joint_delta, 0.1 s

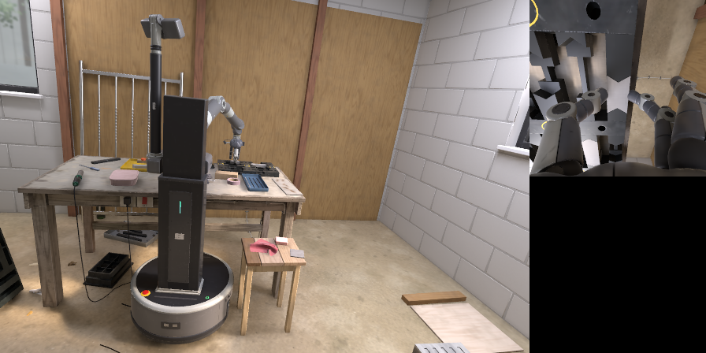R joints 12 60 -10 60 -10 71 -49, 744 -210 44, 0 0 -100, 99 13 0, 33, tips 0 -29 175, 30 95 176, 0 27 178, -30 94 176. Torso joints 716. Base. Camera -1557 -324 600, 96 -6 -28, -3 -99 11

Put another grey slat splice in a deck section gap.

R503503502493499509495486t500503499i500501500m500496499r500500500 B500500500
